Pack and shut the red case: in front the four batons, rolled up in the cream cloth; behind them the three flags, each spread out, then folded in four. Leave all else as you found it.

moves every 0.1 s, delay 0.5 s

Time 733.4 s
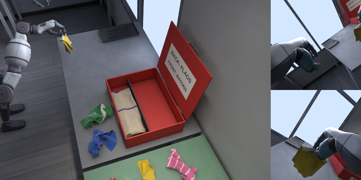C551 R372760586558579521574438527002t521546652i530568654m506569654e305777460 L322754667542591507411542485029t521467653i530417654m506417654e192698739

hold
hold
hold
hold
hold
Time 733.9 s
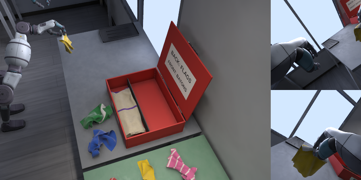C551 R372760586558579521574438527002t521546652i530568654m506569654e305777460 L322754668542591507411542485029t521467653i530417654m506417654e192698739

hold
hold
hold
hold
B500499500
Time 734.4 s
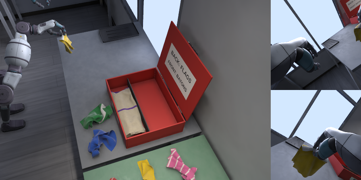C551 R372760586558579521574438527002t521546652i530568654m506569654e305777460 L322754668542591507411542485029t521467653i530417654m506417654e192698739

B500497500
B501495500
B501493500
B502491500
B502489500
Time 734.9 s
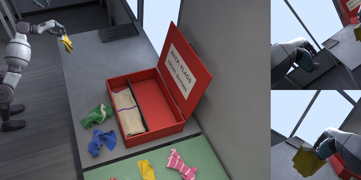C551 R372760586558579521574438527002t521546652i530568654m506569654e305777460 L322754668542591507411542485029t521467653i530417654m506417654e192698739

B502487500
B502484500
B503482501
B503480501
B504479501
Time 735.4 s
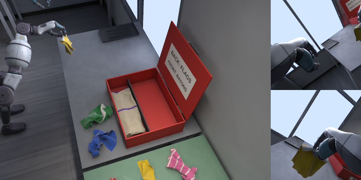C551 R374760583558579521574438527002t521546652i530568654m506569654e307777457 L324754664542591507411542485029t521467653i530417654m506417654e194698736

B504477500
B504475500
B504473500
B505471501
B505469501
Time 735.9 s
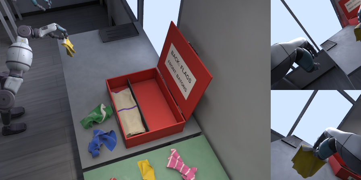C551 R378760575558579521574438527002t521546652i530568654m506569654e312777449 L328754656542591507411542485029t521467653i530417654m506417654e198698727

B505468501
B506467500
B506465500
B506464500
B506462501
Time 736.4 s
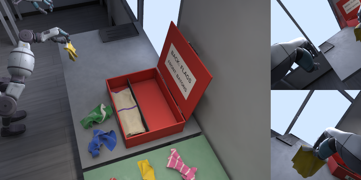C551 R385760563558579521574438527002t521546652i530568654m506569654e319777437 L334754645542591507411542485029t521467653i530417654m506417654e204698715

B506461501
B507460501
B507460501
B507459501
B507458500
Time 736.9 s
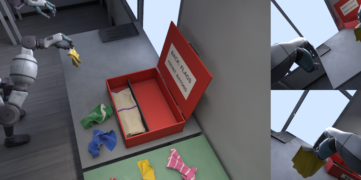C551 R393760548558579521574438527002t521546652i530568654m506569654e327777422 L343754629542591507411542485029t521467653i530417654m506417654e213698700

B507457500
B507457501
B507456501
B507456501
B507456501
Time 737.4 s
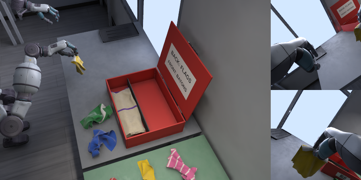C551 R403760530558579521574438527002t521546652i530568654m506569654e338777404 L353754612542591507411542485029t521467653i530417654m506417654e222698682

B507456501
B508455500
B508455500
B508456501
B507457501
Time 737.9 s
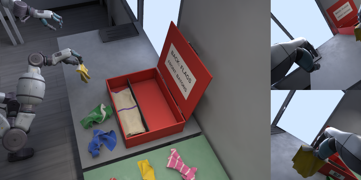C551 R414760511558579521574438527002t521546652i530568654m506569654e349777385 L363754592542591507411542484029t521467653i530417654m506417654e232698662

B507457501
B507457501
B507458501
B507459501
B506459500
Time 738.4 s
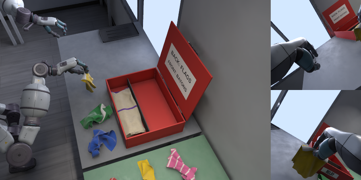C551 R425760492558579521574438528002t521546652i530568654m506569654e360777366 L374754573542591507411542484029t521467653i530417654m506417654e243698643

B506460500
B506461500
B507463501
B506464501
B506465501
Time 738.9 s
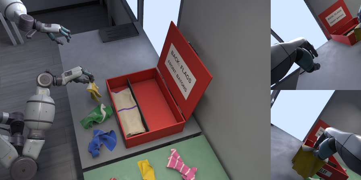C551 R436760474558579521574438528002t521546652i530568654m506569654e371777347 L384754555542591507411542484029t521467653i530417654m506417654e253698624

B505466501
B505468501
B505470500
B505472500
B505473500
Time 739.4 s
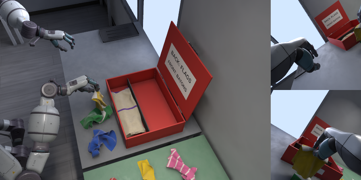C551 R445760458558579522574438528002t521546652i530568654m506569654e380777331 L393754539542591507411542484029t521467653i530417654m506417654e262698608

B504475501
B504476501
B504478500
B503480500
B503483500
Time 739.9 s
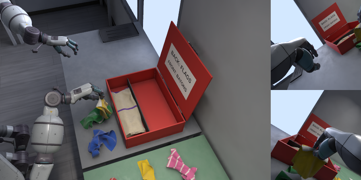C551 R452760445558579522574438528002t521546652i530568654m506569654e388777318 L401754526542591507411542484029t521467653i530417654m506417654e269698595

B502485501
B502487500
B502489500
B502491500
B501493500
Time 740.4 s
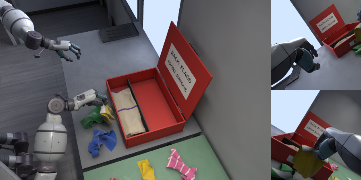C551 R458760436558579522574438528002t521546652i530568654m506569654e393777309 L406754516542591508411542483029t521467653i530417654m506417654e274698585

L500500501 B501495500
B500497500
hold
hold
hold
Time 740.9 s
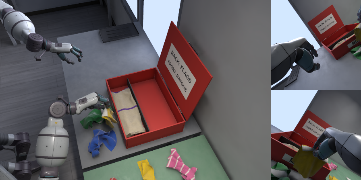C551 R461760431558579522574438528002t521546652i530568654m506569654e396777304 L409754512542591508411542483029t521467653i530417654m506417654e277698581

hold
hold
hold
hold
hold
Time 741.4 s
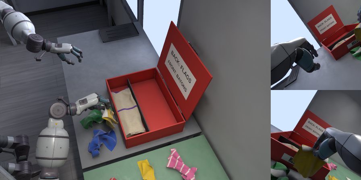C551 R461760431558579522573438528002t521546652i530568654m506569654e396777304 L409754511542591508411542483029t521467653i530417654m506417654e277698580

hold
hold
hold
hold
hold
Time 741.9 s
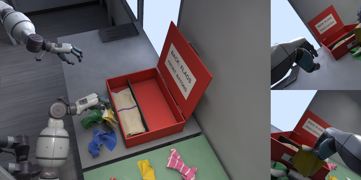C551 R461760431558579522574438528002t521546652i530568654m506569654e397777304 L409754511542591508411542483029t521467653i530417654m506417654e277698580

hold
hold
hold
hold
hold
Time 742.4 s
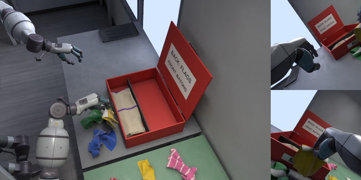C551 R461760431558579522574438528002t521546652i530568654m506569654e397777304 L409754511542591508411542483029t521467653i530417654m506417654e277698580

hold
R501497500
R504483498500500501500
R510468496
R520462496499500501500
R529467497499501502500e522479507
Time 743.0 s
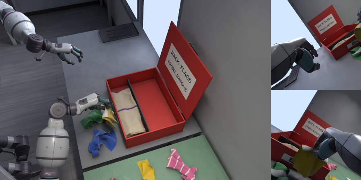C551 R461760431558579522574438528002t521546652i530568654m506569654e397777304 L409754511542591508411542483029t521467653i530417654m506417654e277698580

R536474498499501502500e520480507
R540480498500501502500e517483507
R543486499500500502500e514487508
R544489501e513488509
R544492501499500501500
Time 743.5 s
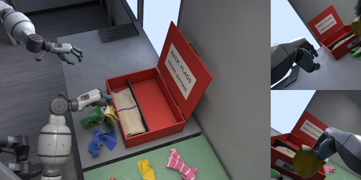C551 R468747429556580521575440528002t521546652i530568654m506568654e404770306 L409754511542591508411542483029t521467653i530417654m506417654e277698580

R545495502499500501500
R545497502499500501500
R546500503500501501500
R545502504500501501500e511493516
R545505505500501501500e511493516
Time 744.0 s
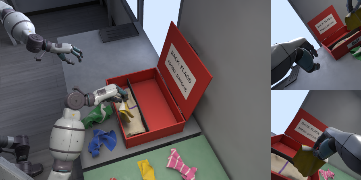C551 R489740429553582520577443528002t521546652i530568654m506568654e411763311 L409754511542591508411542483029t521467653i530417654m506417654e277698580

R545505504500500501500
R544508505500500501500
R544509506500500501500
R544512508499501501500
R543514508499501501500
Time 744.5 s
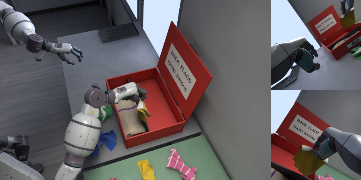C551 R511740430551584518579446528002t521546652i530568654m506568654e417759319 L409754511542591508411542483029t521467653i530417654m506417654e277698580

R542516509e510494524
R540519510500500501500e510493524
R539521511
R533526511500501501500
R527530509
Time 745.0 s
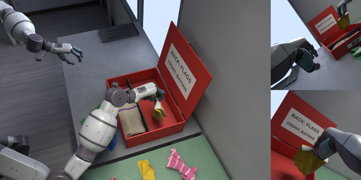C551 R533745433548586517581449529002t521546652i530568654m506568654e423756330 L409754511542591508411542483029t521467653i530417654m506417654e277698580

R519533507499500500500
R512534505499500500500
R504533502499500501500
R498531500499500502500e496509500
R492526497499500503500e495507494
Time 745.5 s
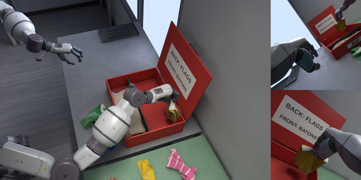C551 R551756438546587517583451528002t521546652i530568654m506568654e427754343 L409754511542591508411542483029t521467653i530417654m506417654e277698580

R486523495499500504500
R482521494498500506500
R481521493497500507500
R482521493497500507500
R483521495498500507500
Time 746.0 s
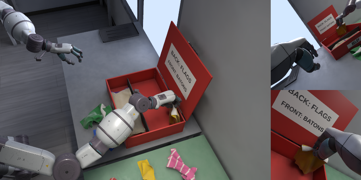C551 R553771439544589515584454529002t521546652i530568654m506568654e425758345 L409754511542591508411542483029t521467653i530417654m506417654e277698580

R489514497499500505500
hold
hold
hold
hold
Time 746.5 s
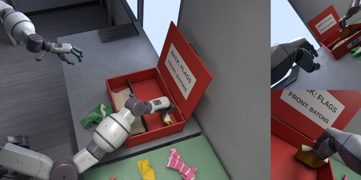C551 R543782436534593512588464531002t521546652i530568654m506568654e422762340 L409754511542591507411542483029t521467653i530417654m506417654e277698580

hold
hold
R501500500
hold
R501500500
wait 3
R493508498499500503500
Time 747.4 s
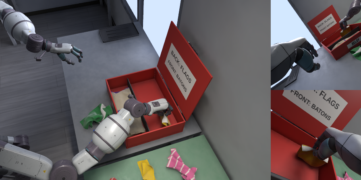C551 R542783435532594512589466531002t521546652i530568654m506568654e422762340 L409754511542591508411542483029t521467653i530417654m506417654e277698580

R486516496498500506500
R484521495497500508500
R486521496497500509500
R487520497496500509500e502498499
R488521497496500510500
R491518497496500510500
R493517498497500510500
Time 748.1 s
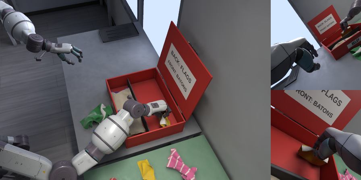C551 R538788434526596510591472531002t521546652i530568654m506568654e421764339 L409754511542591507411542483029t521467653i530417654m506417654e277698580

R495514499497500509500
R497512499498500507500
R499506500498500504500
hold
R500499500
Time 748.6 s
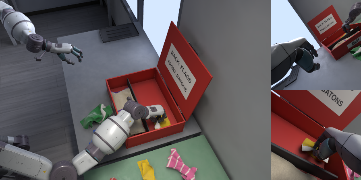C551 R532798432510599504594489533002t521546652i530568654m506568654e422763340 L409754511542591508411542483029t521467653i530417654m506417654e277699580

hold
hold
hold
R500500500500500502500
R500500500499500504500t501503499i500499499m500500499
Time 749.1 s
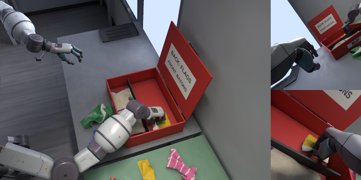C551 R531801432503600501594496533002t521546652i530568654m506568654e423762342 L409754511542591508411542483029t521467653i530417654m506417654e277699580

Rt501498500i500504500m500504500
R500499500499500502500t501495501i500508501m500507501
R498496500499500504500t500494501i500508501
R498491499498500507500t500496501i500504501
R497487499497500509500
R496485499496500509500
R495483499
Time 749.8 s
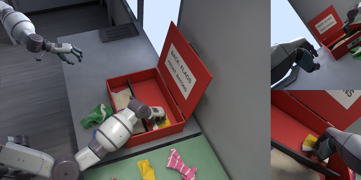C551 R531801432500600500595500533007t522544652i530571654m506572654e424761344 L409754511542591508411542483029t521467653i530417654m506417654e277699580

R496480498499500502500
R496476498501500499500
R497470499502500496500
R495463500503500492500e500493482
R493456501504500488500
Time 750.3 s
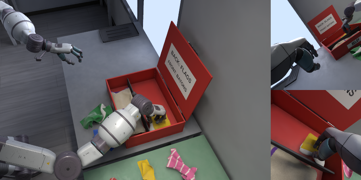C551 R528795431487599496594513532015t521540653i530576655m506575655e427756348 L409754511542591508411542483029t521467653i530417654m506417654e277699580

R492451500505500485500
R491455500506500484500
R494470500504500489500
R497489500
hold
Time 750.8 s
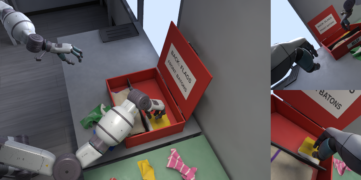C551 R527779431498600499595502532015t521540653i530575655m506576655e427753341 L409754511542591507411542483029t521467653i530417654m506417654e277698580

hold
hold
hold
B499500500
B492500499
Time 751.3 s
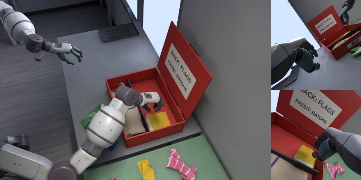C551 R525766431513599505594486532015t521540653i530575655m506576655e426753335 L409754511542591507411542483029t521467653i530417654m506417654e277698580

B480500498
B464500497
B451501497
B440501496
B435501495
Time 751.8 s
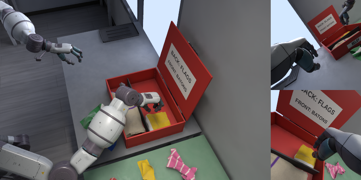C551 R524767431512599504594487532015t521540653i530575655m506576655e425753334 L409754511541591507411542483029t521467653i530417654m506417654e277698580

B434500495
B438500495
B444500496
B455501496
B468501497
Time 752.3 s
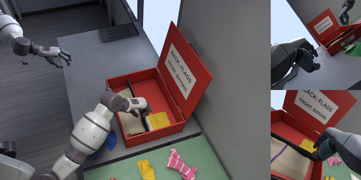C551 R501766420513599504594487531015t521540653i530575655m506576655e401753324 L386754501542591507411542485029t521467653i530417654m506417654e256698571

B484500499
hold
hold
hold
hold
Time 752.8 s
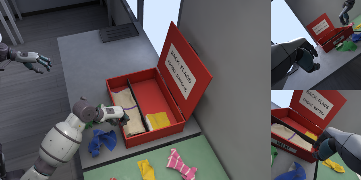C551 R476765407513599504595486530015t521540653i530575655m506576655e375753314 L363753490542590507411543486029t521467653i530417654m506417654e234698563

hold
hold
hold
hold
hold
